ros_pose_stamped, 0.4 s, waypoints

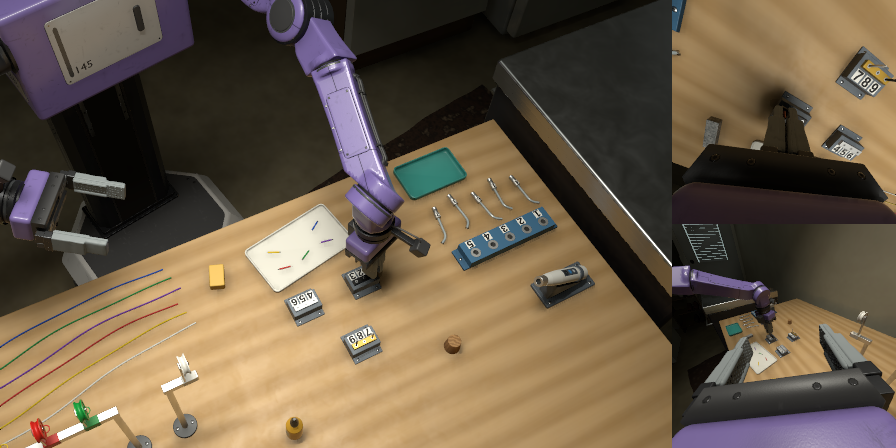R 478 -193 303, 68 72 -15, 73 -67 12, 94. L 691 165 53, 10 2 -99, 16 -99 0, 7. Camera 1080 -311 1199, -37 36 -86, 63 78 5
right_pose: {position: {x: 0.4785, y: -0.1927, z: 0.3032}, orientation: {x: -0.677, y: -0.342, z: -0.614, w: 0.220}}
right_gripper: {position: 0.0940}
left_pose: {position: {x: 0.6909, y: 0.1651, z: 0.0530}, orientation: {x: -0.995, y: -0.083, z: -0.052, w: 0.004}}
left_gripper: {position: 0.0069}

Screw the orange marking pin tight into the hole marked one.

right_pose: {position: {x: 0.4783, y: -0.1927, z: 0.3031}, orientation: {x: -0.676, y: -0.342, z: -0.614, w: 0.220}}
left_pose: {position: {x: 0.6910, y: 0.1654, z: 0.0526}, orientation: {x: -0.994, y: -0.094, z: -0.051, w: 0.004}}
left_gripper: {position: 0.0000}
